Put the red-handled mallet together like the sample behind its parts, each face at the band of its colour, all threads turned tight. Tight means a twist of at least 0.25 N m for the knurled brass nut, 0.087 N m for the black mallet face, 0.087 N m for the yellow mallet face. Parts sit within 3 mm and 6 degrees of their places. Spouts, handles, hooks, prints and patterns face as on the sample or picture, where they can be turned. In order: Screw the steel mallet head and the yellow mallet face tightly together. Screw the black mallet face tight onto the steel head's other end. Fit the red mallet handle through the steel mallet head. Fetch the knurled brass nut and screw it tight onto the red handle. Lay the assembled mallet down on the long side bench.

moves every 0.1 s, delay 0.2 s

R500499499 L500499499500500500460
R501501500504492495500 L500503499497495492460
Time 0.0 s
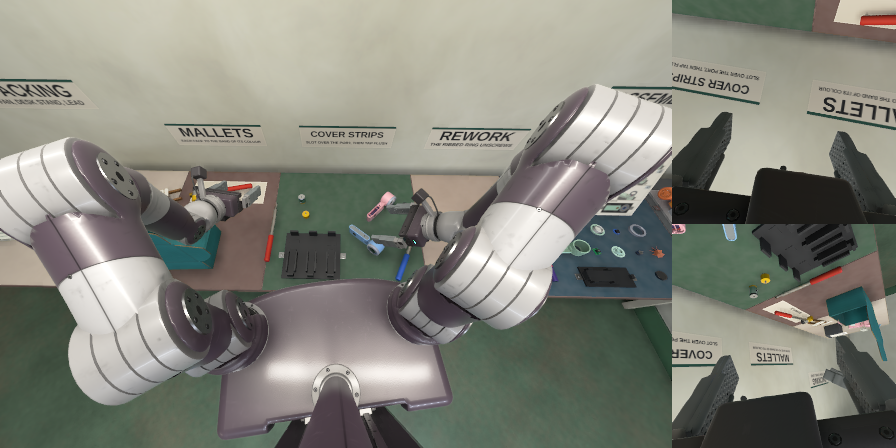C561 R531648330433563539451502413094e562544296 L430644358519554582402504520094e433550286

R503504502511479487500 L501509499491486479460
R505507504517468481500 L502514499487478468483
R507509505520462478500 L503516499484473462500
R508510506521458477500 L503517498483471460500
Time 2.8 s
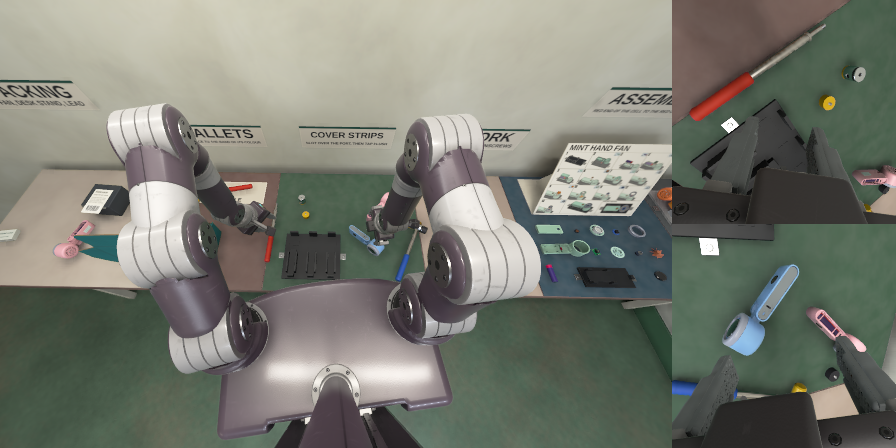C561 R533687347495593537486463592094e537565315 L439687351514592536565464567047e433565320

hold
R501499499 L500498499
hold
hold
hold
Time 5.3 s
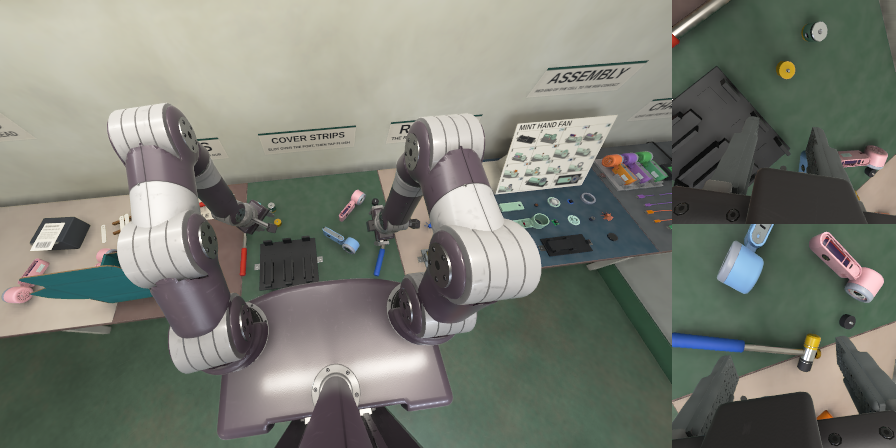C561 R533686347496593537486463592094e537564315 L438686354510592538548462579047e434564320

L484504538486481506500
L484508537482486508500
L487511531486476503500
L491512523493461498500
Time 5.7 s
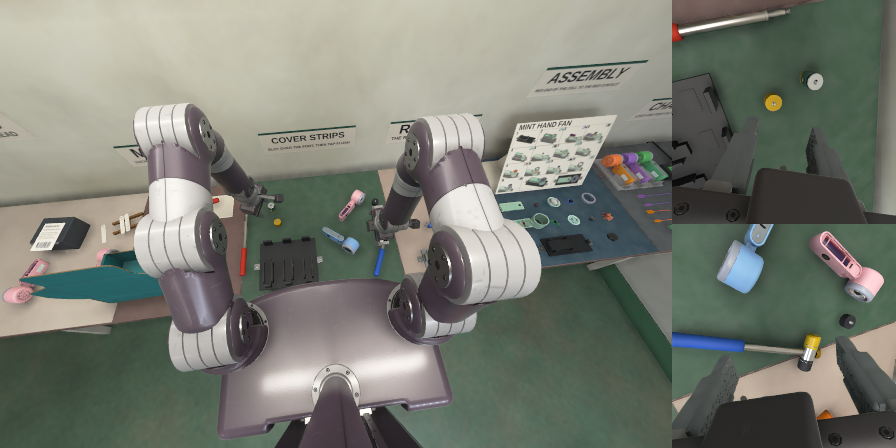C562 R533686347496593537486463592094e537564314 L430689371492598518518484597047e439570326

L495514515497453495500
L498515512499452495500
L499517511500452495500
L501518512500452494500
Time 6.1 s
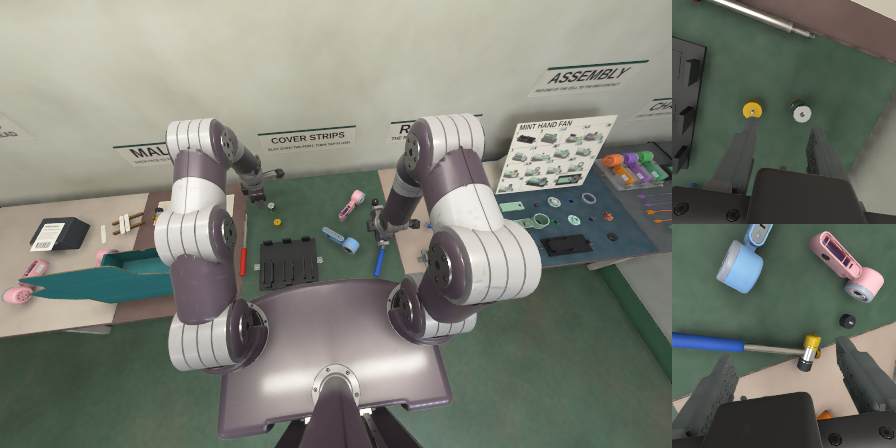C562 R533686347496593537486463592094e537564314 L429696379491599506450490586047e440582332

L501520513500452494500
L502521513500452495500
L502520513500456495500
L502517511501464496500
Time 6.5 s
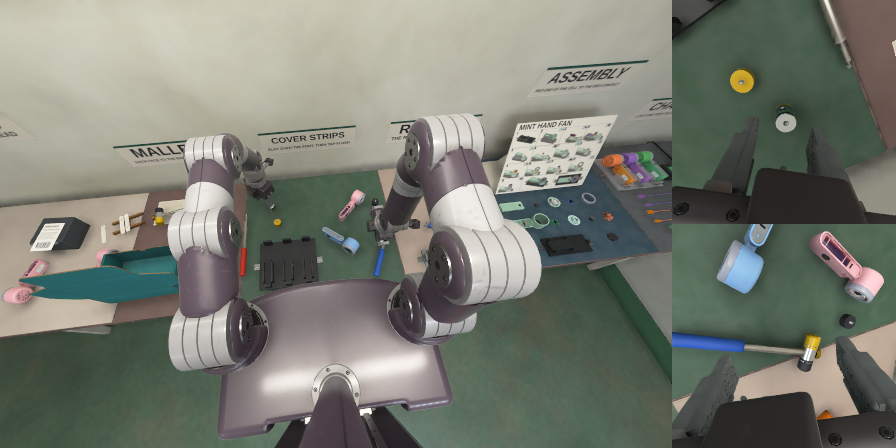C562 R533686347496593537486463592094e537564314 L430705384497600499405497532047e438595336

L501510507501479498500
hold
hold
hold
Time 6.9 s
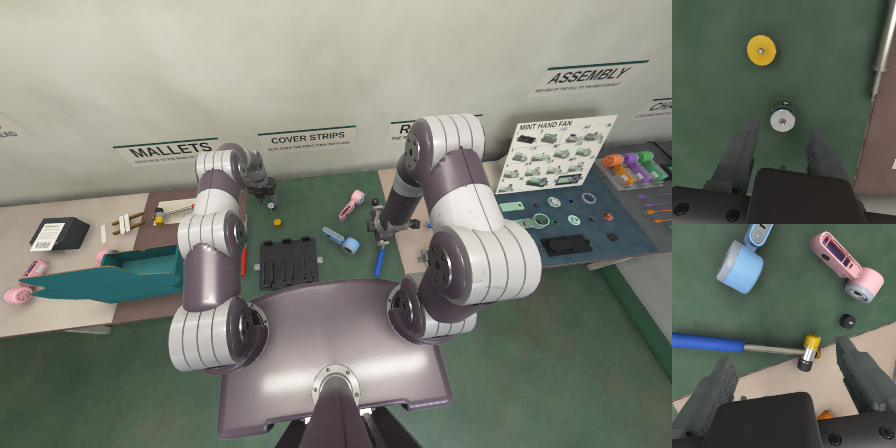C562 R533686347496593537486463592094e537564314 L430709387500600499400500506047e437603337

hold
hold
L501509501
L501520503501500500500
L500526503
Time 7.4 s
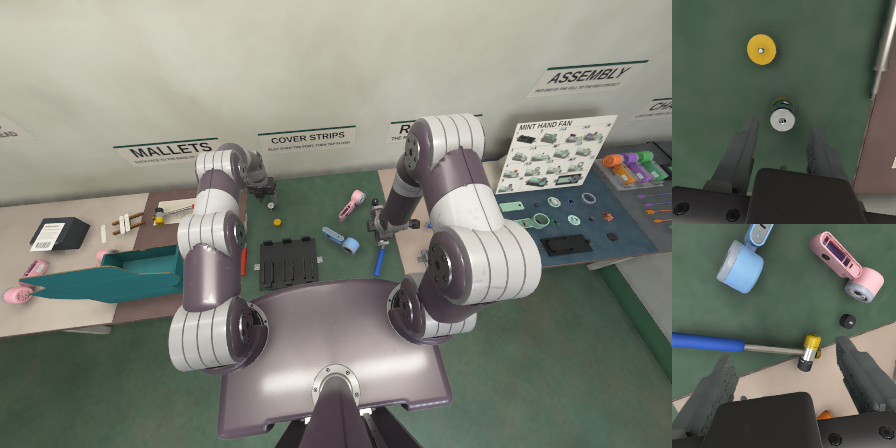C562 R533686347496593537486463592094e537564314 L430709387500600500400500506047e437605337

L500526501
L500520499
L501512499
hold
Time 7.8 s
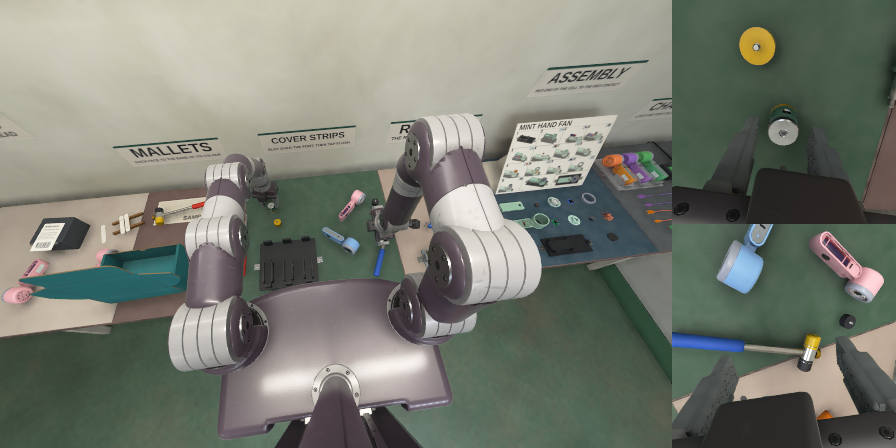C562 R533686347496593537486463592094e537564314 L430721388500600500400500506047e437617337

hold
L500499499
L500499499500500500460
L500499499500500500460
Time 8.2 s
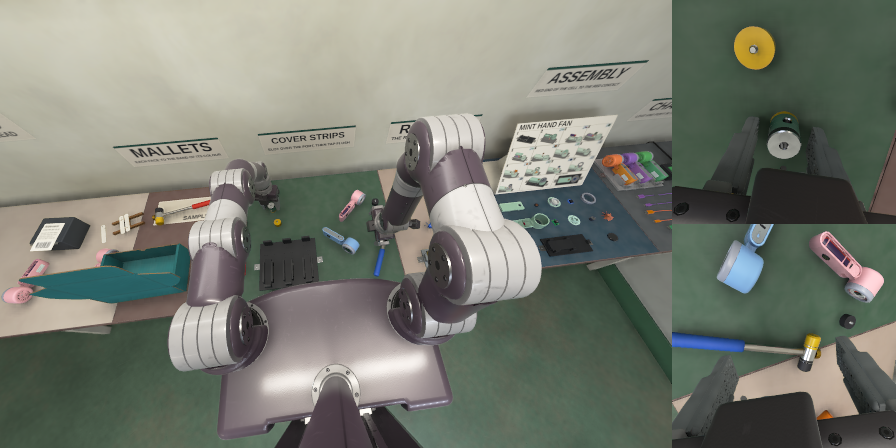C562 R533686347496593537486463592094e537564314 L430722389500600500400500506047e438618337

L500499499500500500471
hold
hold
hold
L500489499
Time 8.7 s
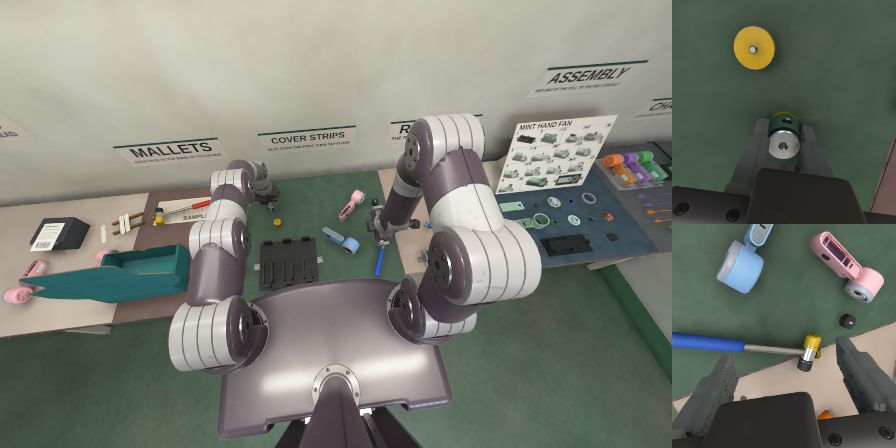C562 R533686347496593537486463592094e537564314 L430722389500600500400500506028e437618337

L500478498
L501466495
L503459491
L506458486501501500500
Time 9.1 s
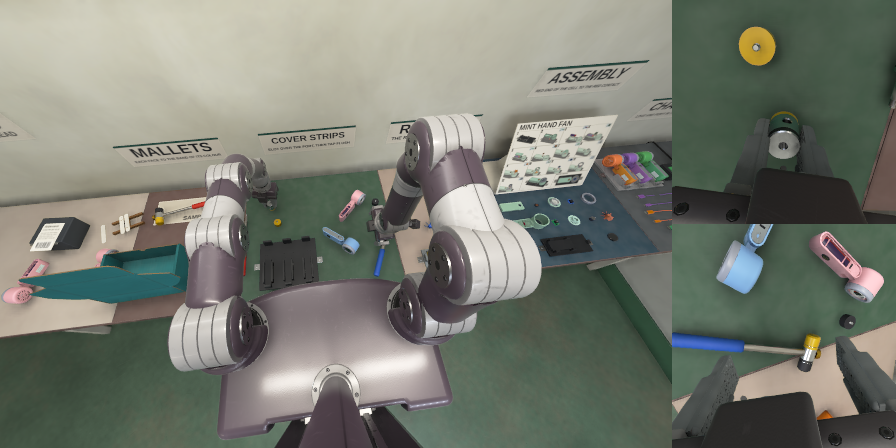C562 R533686347496593537486463592094e537564314 L430712387500600501400500506028e438609337

L508463479
L511475470500502500500
L513489464
L512504466499502499500
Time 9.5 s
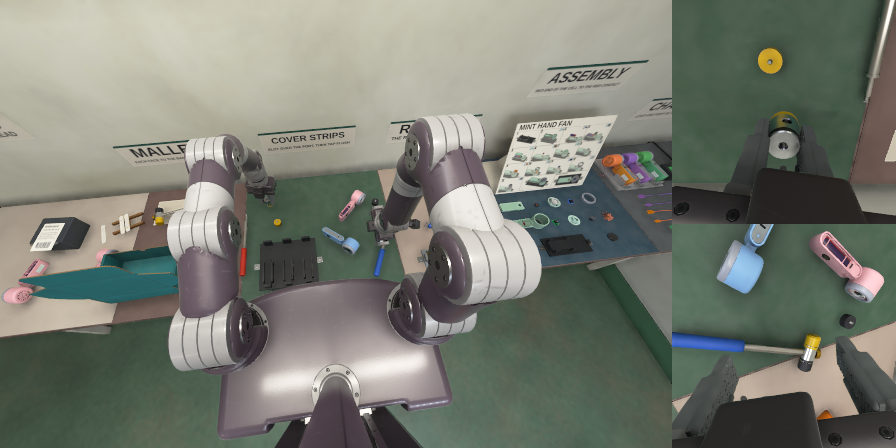C562 R533686347496593537486463592094e537564314 L433700379500600502400499508028e439588334

L509513472498502499500
L505511483498501500500
hold
hold
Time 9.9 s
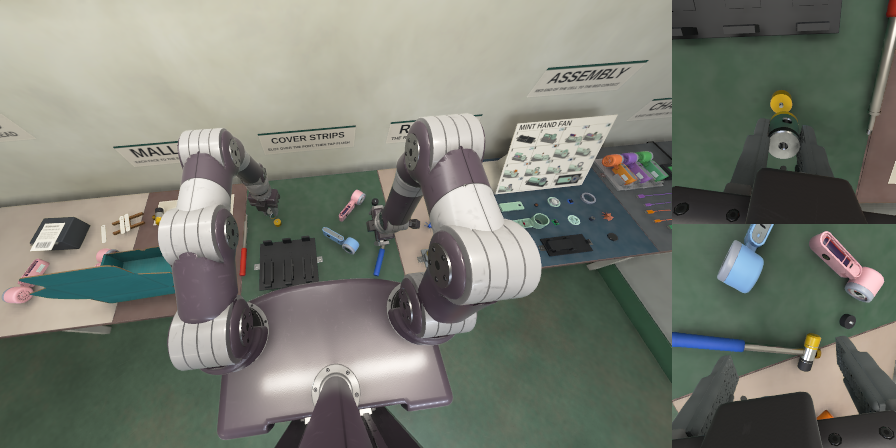C562 R533686347496593537486463592094e537564314 L437703368500600501401500510028e441585332

hold
L501508501
L502518504
L502524505
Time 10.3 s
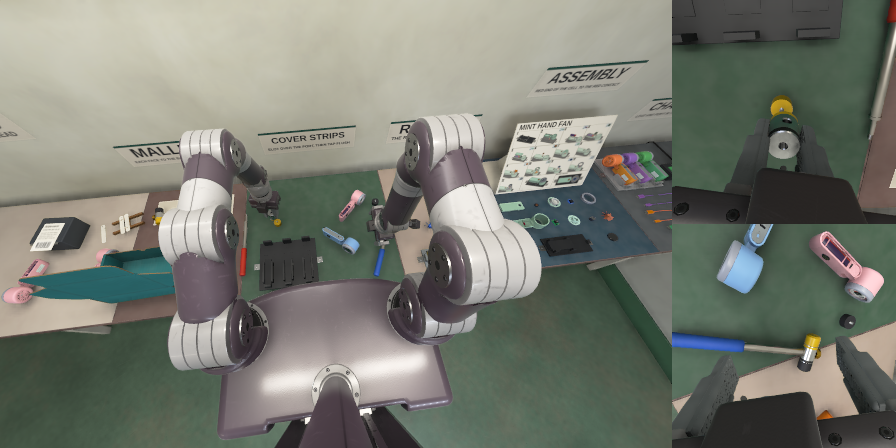C562 R533686347496593537486463592094e537564315 L437705369500600500401500510028e441587333

L501524504500500500500
L501518502
L501510500
L500505499
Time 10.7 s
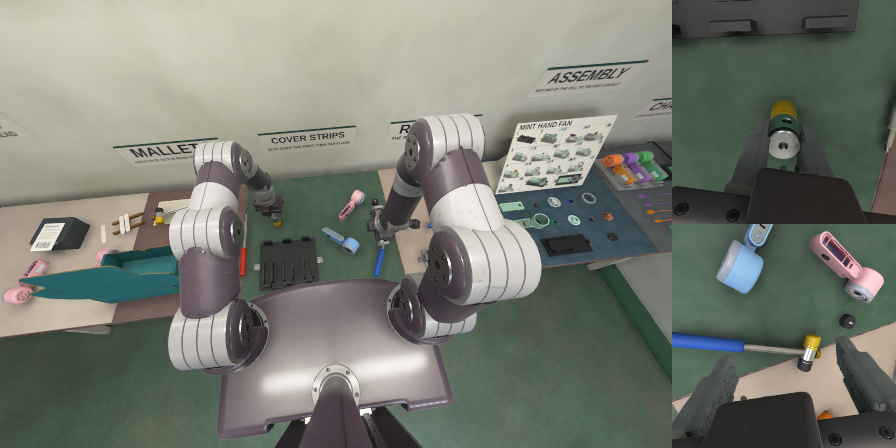C562 R533686347496593537486463592094e537564314 L438715370500600499401500510028e441597335

L500504499
hold
hold
hold
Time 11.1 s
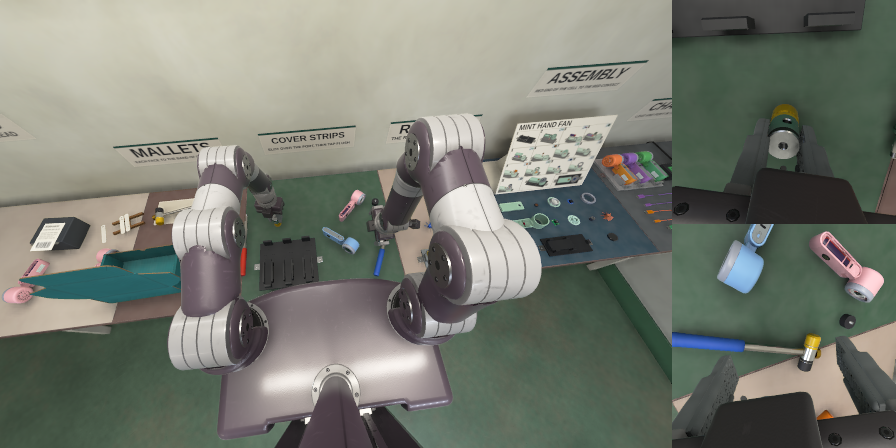C561 R533686347496593537486463592094e537565315 L438716371500600500401500510028e441599336

L500502499500512500500
L500503499500533500500
L500503499500548500500
L501502499501554500500
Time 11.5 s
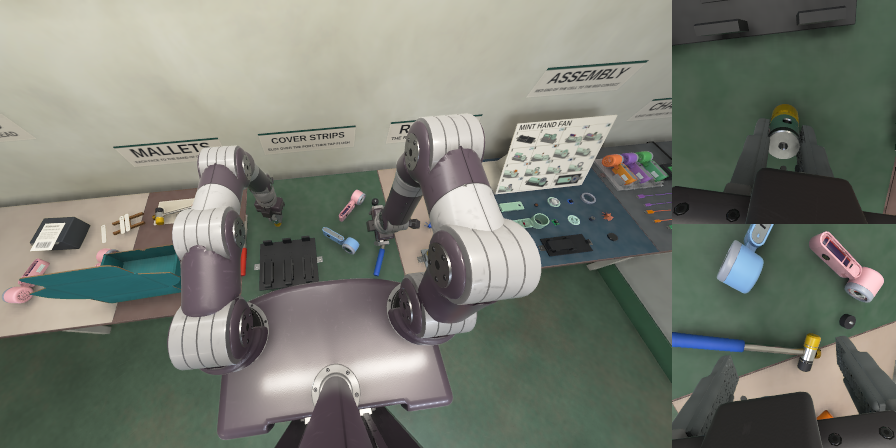C561 R533686347496593537486463592094e537565315 L438716371500600499405500532028e441599336

L501502499501554500500
L500503499500554500500
L500503498500554500500
L500503498500554499500
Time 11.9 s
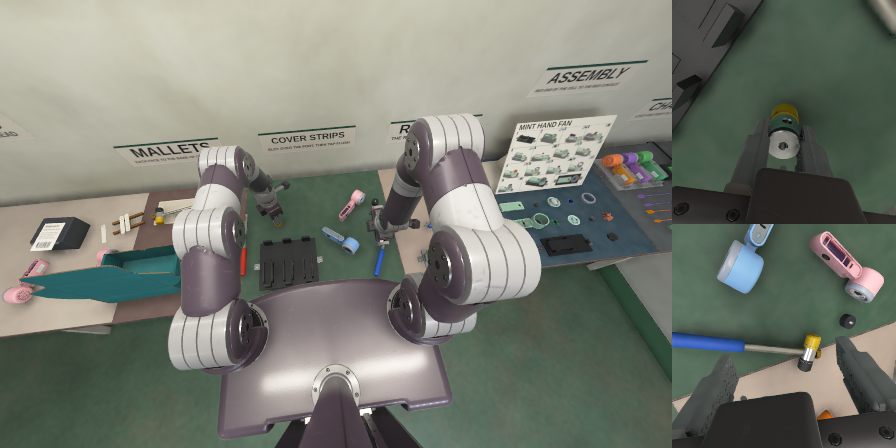C561 R533686347496593537486463592094e537565315 L438716371500600500466500594028e441599336

L500503498500554500500
L500503498500554500500
L500502498500554500500
L500503498500554500500
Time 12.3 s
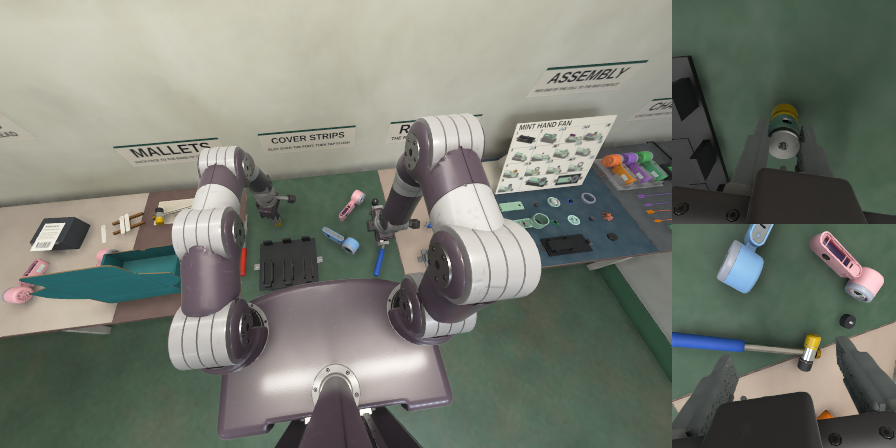C561 R533686347496593537486463592094e537565315 L438716371500600500534500594028e441599336

L501503498500554500500
L501503498500554500500
L500502498500554500500
L500503498499555500500
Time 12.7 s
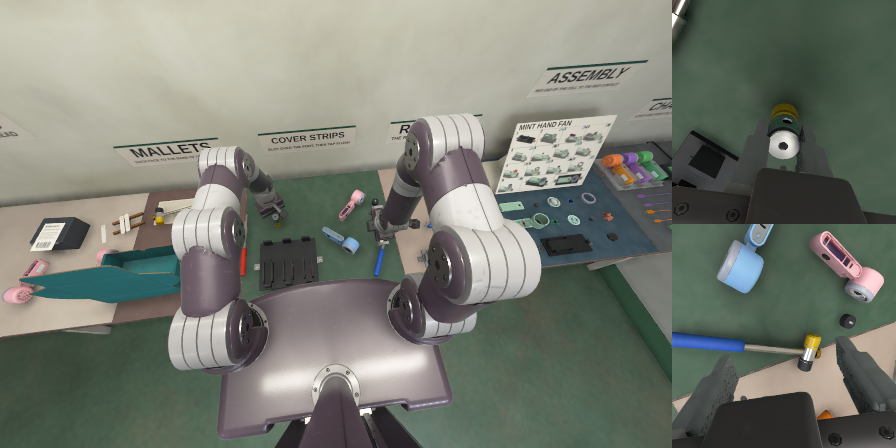C561 R533686347496593537486463592094e537565315 L438716371500600500595500531028e441599336

L500503498499554500500
L500503498500554500500
L500503498500554499500
L500503498500554500500
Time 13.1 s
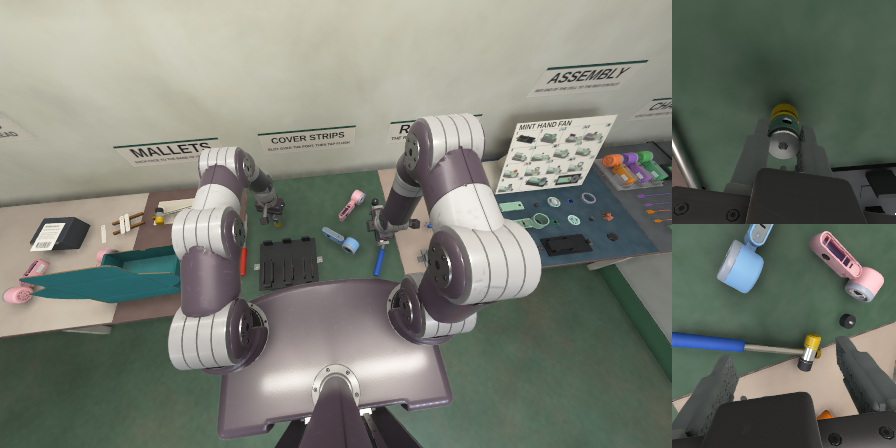C561 R533686347496593537486463592094e537565315 L438716371500600500593500462028e441599336

L500503498500554500500
L500503498500554500500
L500503497499542500500
L500503497499521500500
